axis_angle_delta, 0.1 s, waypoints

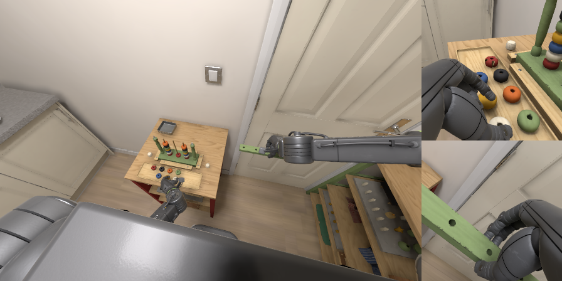R 459 -154 1097, 0 0 -100, 100 -2 0, 23, tips 12 22 104, 19 57 105, 5 57 105, -8 36 47, -18 35 43. L 354 274 848, 68 0 -73, 0 -100 0, 22, tips 13 -15 104, 12 -64 106, 5 -36 62, -8 -33 55, -18 -33 50. Base. Head 12 54. Camera 124 15 1581, 57 12 -81, 21 -98 0

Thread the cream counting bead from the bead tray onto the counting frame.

right position: 0.0 0.0 0.0; rotation: -0.03 0.13 0.99 0.8; gripper: 0.8; thumb: 0.1 1.5 -0.4; index: -0.1 -0.8 -0.2; middle: 0.0 -0.7 -0.2; ring: 0.0 0.0 0.0; little: 0.1 -0.1 0.1
left position: -2.7 -0.7 -0.4; rotation: -0.99 -0.11 0.12 0.4; gripper: 2.3; thumb: 0.0 0.0 0.0; middle: 0.0 0.0 0.0; ring: 0.0 0.0 0.1; little: 0.0 0.0 0.0
base: 0.0 0.0 0.0
head: -0.3 -0.2
